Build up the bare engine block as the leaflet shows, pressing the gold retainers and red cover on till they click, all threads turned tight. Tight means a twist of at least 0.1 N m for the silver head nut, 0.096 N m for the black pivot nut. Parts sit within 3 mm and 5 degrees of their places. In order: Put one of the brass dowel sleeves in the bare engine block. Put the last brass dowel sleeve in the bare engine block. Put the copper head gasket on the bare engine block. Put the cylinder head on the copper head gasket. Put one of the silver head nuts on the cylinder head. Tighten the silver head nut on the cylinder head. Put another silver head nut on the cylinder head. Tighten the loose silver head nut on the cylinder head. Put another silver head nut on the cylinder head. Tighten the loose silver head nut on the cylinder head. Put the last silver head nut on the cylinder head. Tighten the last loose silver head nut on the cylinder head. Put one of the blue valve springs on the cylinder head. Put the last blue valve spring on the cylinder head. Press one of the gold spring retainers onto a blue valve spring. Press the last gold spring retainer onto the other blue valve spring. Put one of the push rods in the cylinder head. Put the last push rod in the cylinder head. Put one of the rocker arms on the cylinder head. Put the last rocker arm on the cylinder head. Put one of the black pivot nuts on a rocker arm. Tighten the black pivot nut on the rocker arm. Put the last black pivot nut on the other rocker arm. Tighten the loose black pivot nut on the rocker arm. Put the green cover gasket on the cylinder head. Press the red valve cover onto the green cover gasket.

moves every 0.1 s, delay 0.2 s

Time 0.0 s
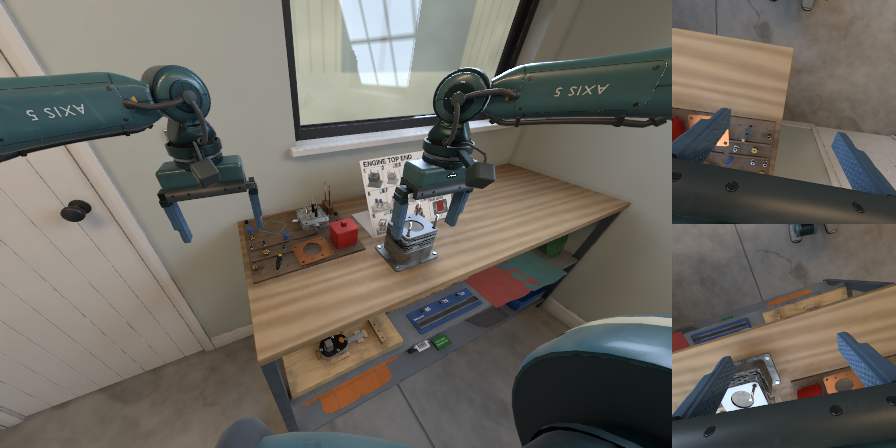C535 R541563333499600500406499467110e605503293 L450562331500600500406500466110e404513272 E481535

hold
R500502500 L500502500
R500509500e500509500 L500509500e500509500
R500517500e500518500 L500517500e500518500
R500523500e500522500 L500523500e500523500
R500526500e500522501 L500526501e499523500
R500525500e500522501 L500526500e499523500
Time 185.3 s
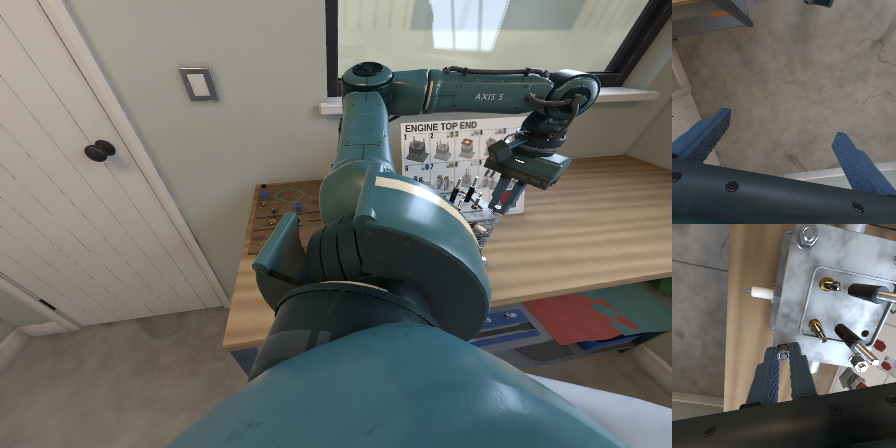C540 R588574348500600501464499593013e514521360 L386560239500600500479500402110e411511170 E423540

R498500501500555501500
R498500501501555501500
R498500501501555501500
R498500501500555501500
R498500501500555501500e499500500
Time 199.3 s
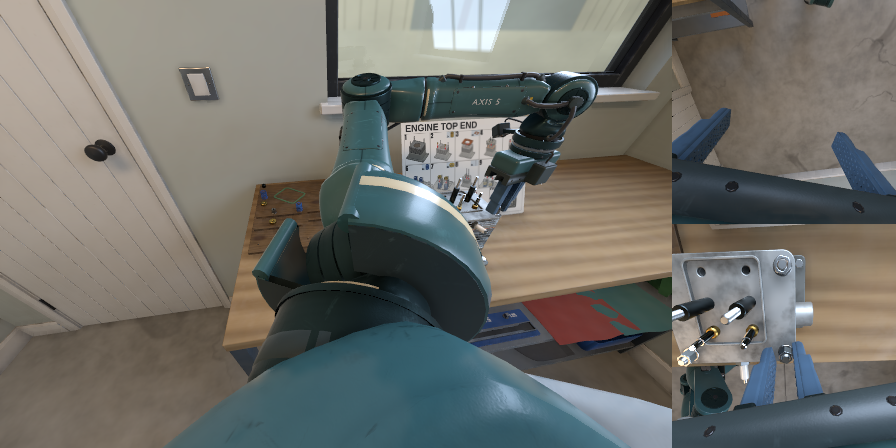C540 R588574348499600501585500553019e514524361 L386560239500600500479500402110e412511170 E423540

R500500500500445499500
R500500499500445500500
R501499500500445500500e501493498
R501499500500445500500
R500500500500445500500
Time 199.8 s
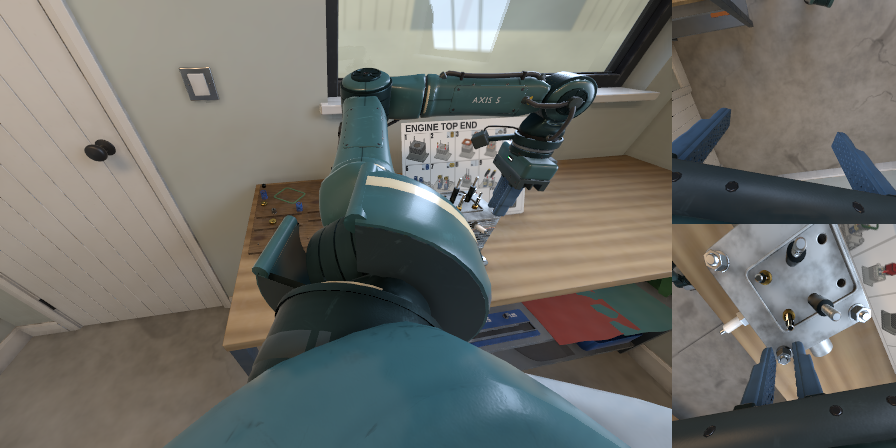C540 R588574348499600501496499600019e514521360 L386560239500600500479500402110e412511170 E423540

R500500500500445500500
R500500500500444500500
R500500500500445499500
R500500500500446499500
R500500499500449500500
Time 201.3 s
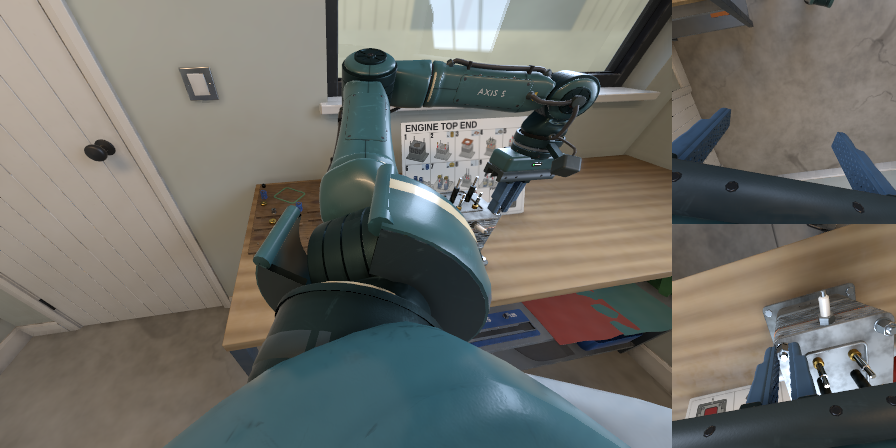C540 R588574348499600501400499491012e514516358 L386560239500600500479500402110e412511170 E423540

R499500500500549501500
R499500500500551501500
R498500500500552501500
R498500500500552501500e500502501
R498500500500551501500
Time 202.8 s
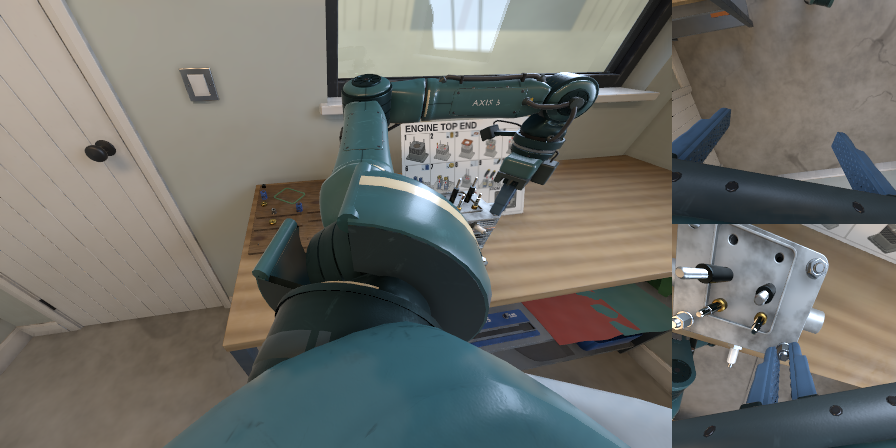C540 R588575348499600501586500550012e514525361 L386560239500600500479500402110e411511170 E423540

R498500502501551500500
R498500502500552500500
R498500502500550501500
R498500502501541501500
R499500502501530500500
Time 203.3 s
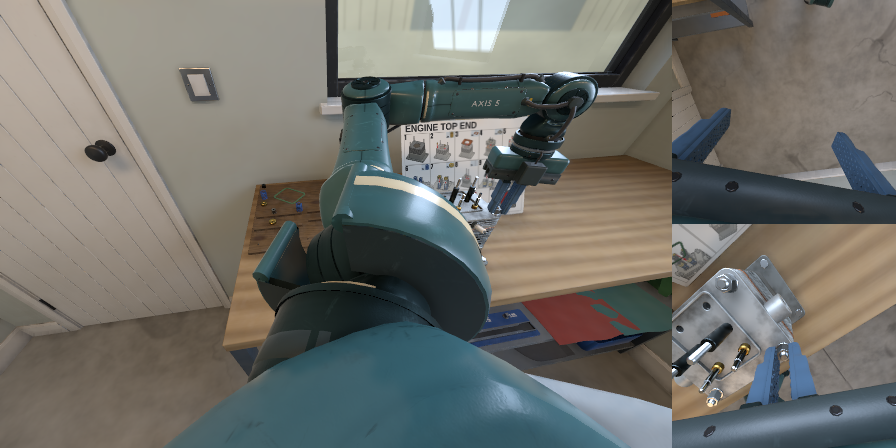C540 R588574348500600501590501457012e514526361 L386560239500600500479500402110e411511170 E423540

R499500502500522500500
R499500502500516501500
R499500502501509501500
hold
hold
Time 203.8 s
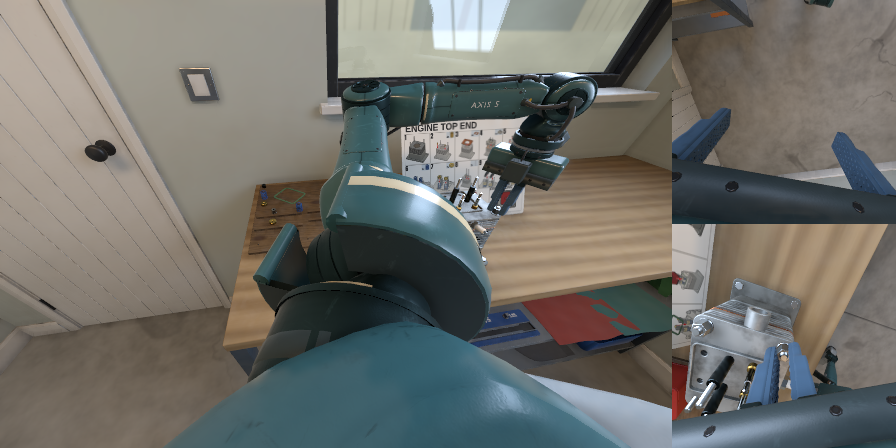C540 R588574348499600501562501421012e515527361 L386560239500600500479500402110e411511170 E423540

R500500500500500500500
hold
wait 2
R500500500500500500510
R500500500500500500507
hold
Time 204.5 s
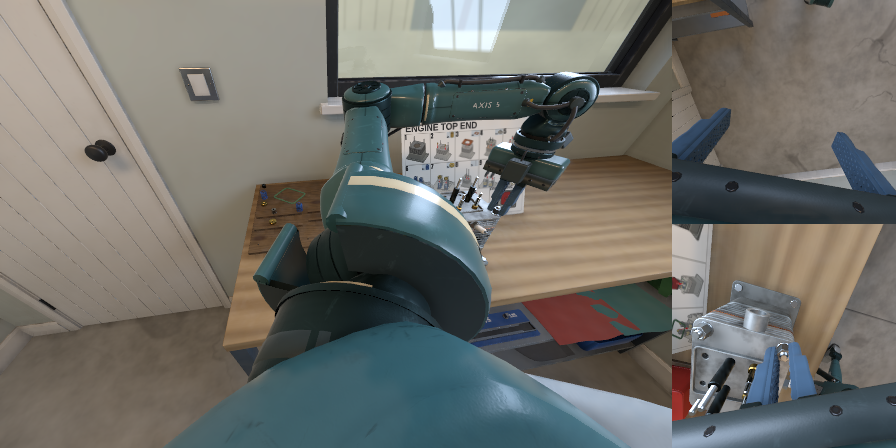C540 R588574348499600501562502421017e515527361 L386560239500600500479500402110e412511170 E423540

R500500500
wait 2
R499490501
R498479502500501500500
R495469502
R492465502500498500500e497489498
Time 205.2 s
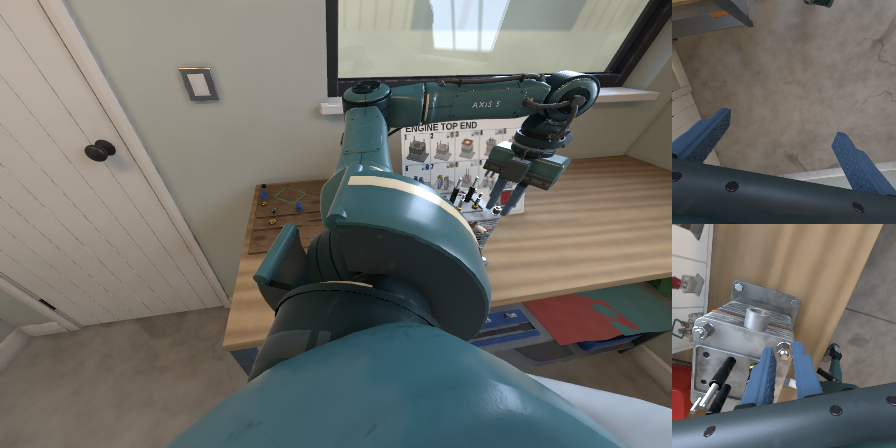C540 R588571348499600501561501421019e515527361 L386560239500600500479500402110e412511170 E423540

R484472505500488500500e483473495
R475483508500478501500e471469493
R468491511499473500500e463475492
R464496513499471500500e459481491
R462497514498470500500e459485489
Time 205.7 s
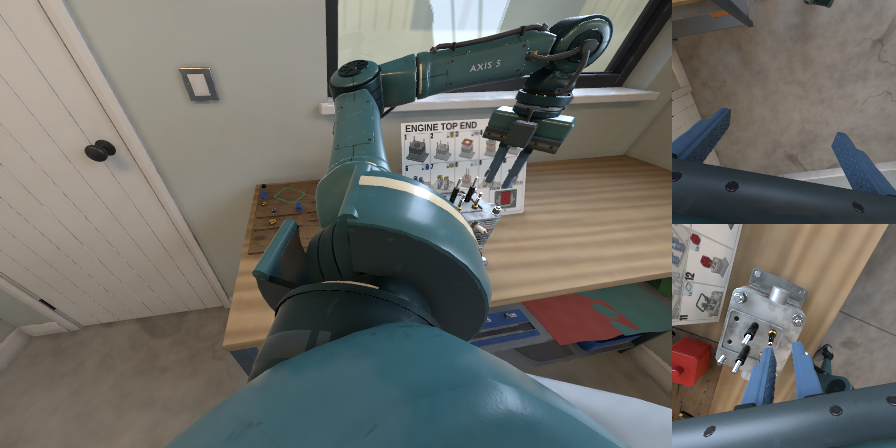C540 R579558351499600501578502437019e504516358 L386560239500600500479500402110e412511170 E423540

R461497514498470501500e459487487
R461499513499471501500e462489485
R461503514499470501500e462491483
R462507514499470500500
R462511514499471500500
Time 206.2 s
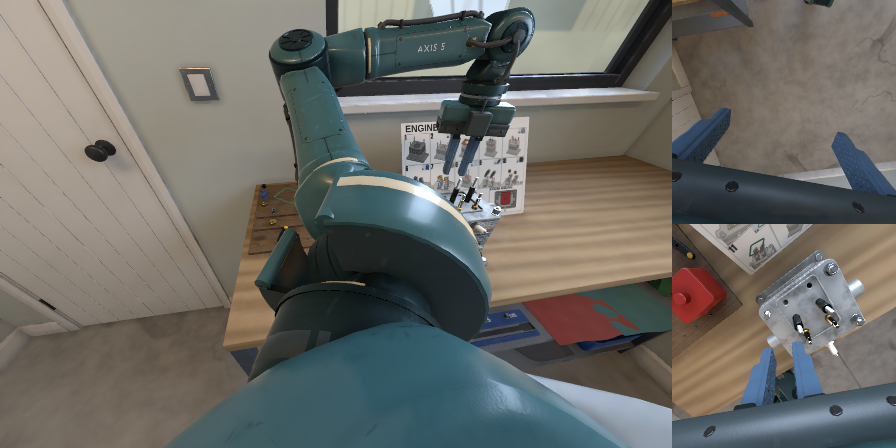C540 R558557359499600498599501488019e482509351 L386560239500600500479500402110e412511170 E423540

R462517514499471500500
R461520515499470500500
R461521515499470500500e469508482
R462521514499471499500
R463521515500471500500
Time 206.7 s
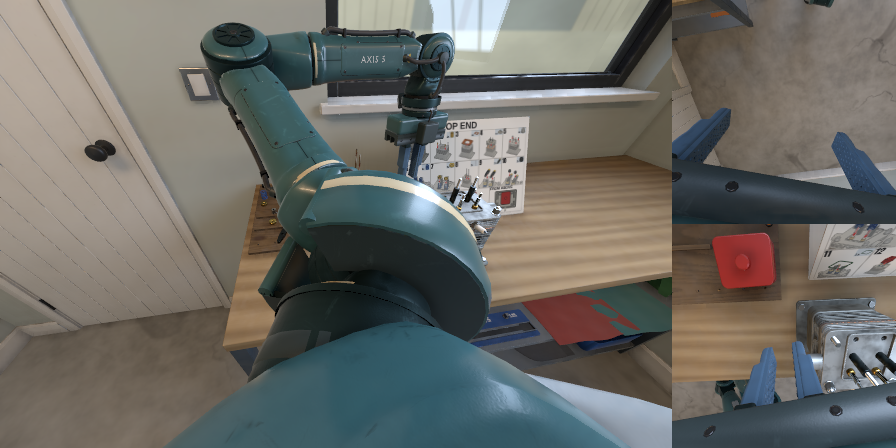C540 R536565367502600496590500545019e463511341 L386560239500600500479500402110e412511170 E423540

R462520515500471500500
R462520515500470499500
R461519515500470499500e482504481
R461517515499471500500e485501482
R462516515500471499500e487503484
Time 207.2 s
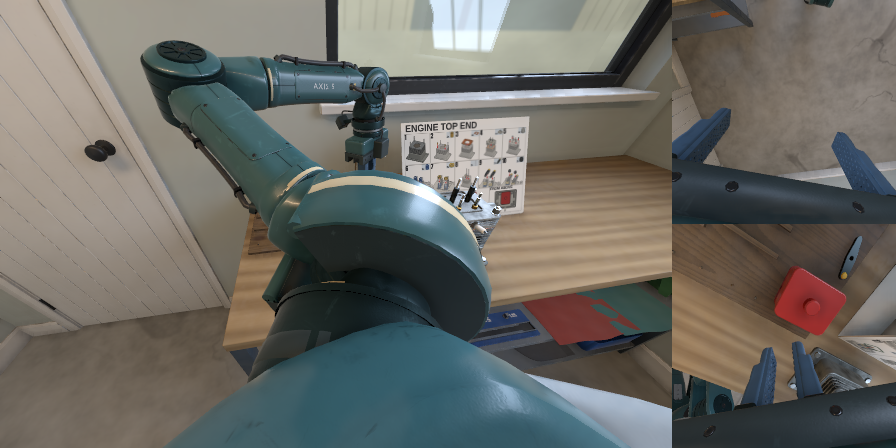C540 R515577374506600497551499586019e451514330 L386560239500600500479500402110e412511170 E423540

R462517515500471499500e488505485
R461517515500470499500e490505487
R462516515500470499500
R462516515500471499500
R461516515500471500500
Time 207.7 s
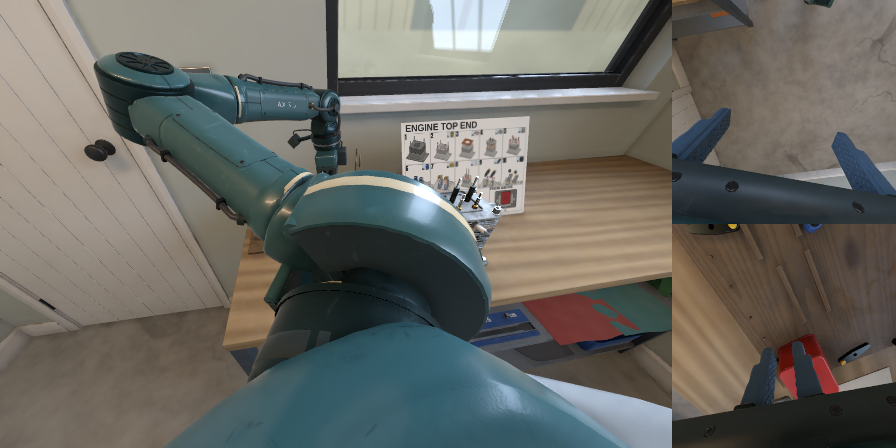C540 R494586382508600501497500600019e444517322 L386560239500600500479500402110e412511170 E423540

R461516515500470500500
R461517516501470500500e496506496
R460517516501470500500e497506498
R461516515501471499500e497508499
R461516514501471499500
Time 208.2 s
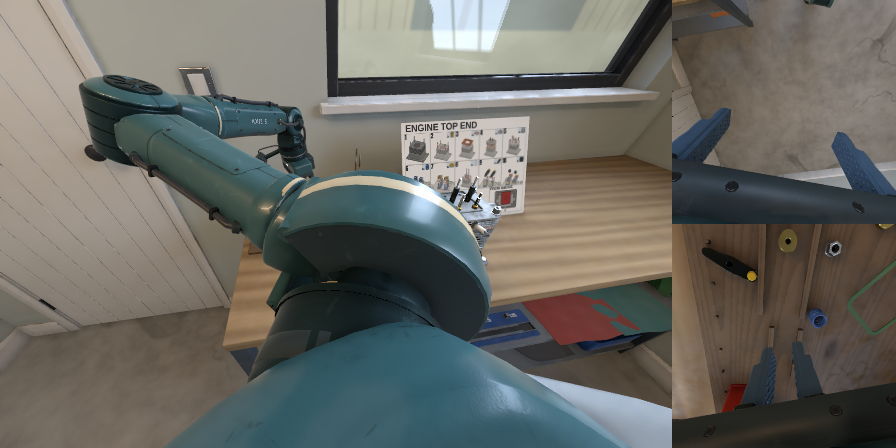C540 R472596391507600506444499583019e441522320 L386560239500600500479500402110e412511170 E423540

R464515513501473500500
R468514512501476500500
R475511510500481500500
R482508507500487500500
R491503504500493500500
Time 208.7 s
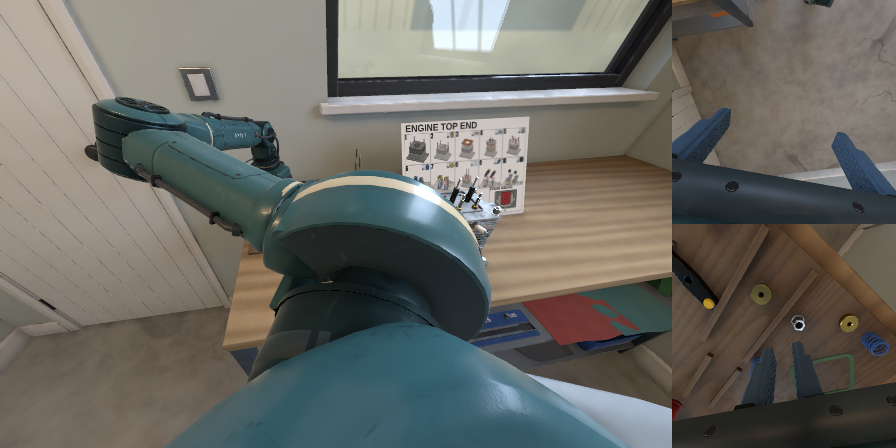C540 R453604398504599510411499545019e441528321 L386560239500600500479500402110e412511170 E423540

hold
R500500500
hold
R500501499
R502507497501501500500
R503513495e498501496
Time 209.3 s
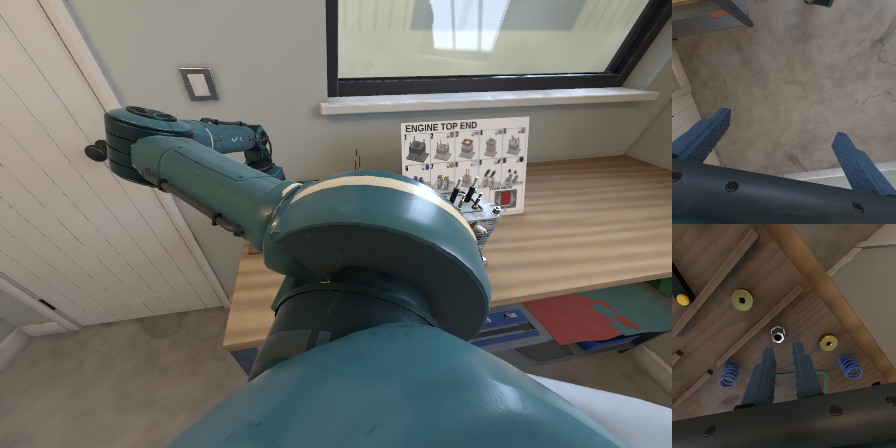C540 R450606399503599510407499536019e441529321 L386560239500600500479500402110e412511170 E423540

R501513496
R500510499
R500506500
hold
hold
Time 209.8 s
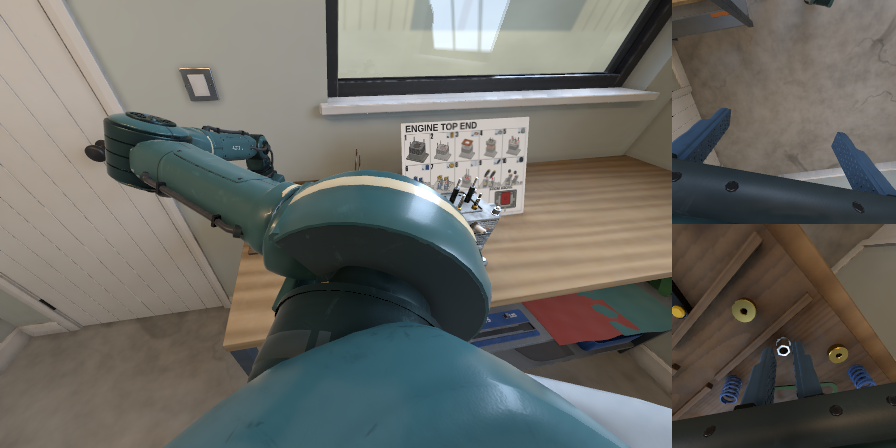C540 R450611398503599511407499537019e440531321 L386560239500600500479500402110e412511170 E423540

R501500500500500500481
hold
R500500500
hold
hold
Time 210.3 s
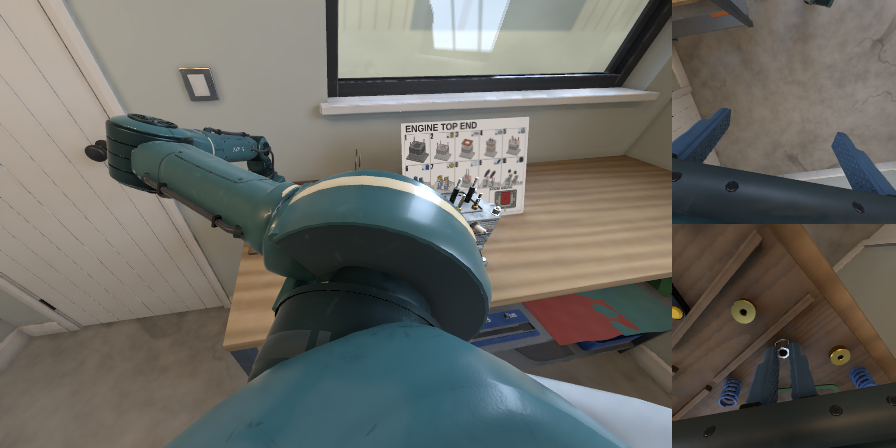C540 R451611398503599511407499537012e440531321 L386560239500600500479500402110e412511170 E423540

hold
R500490500
R502480500
R510473497500498500500
R519472494500495500500
R531475490500491500500e505474496
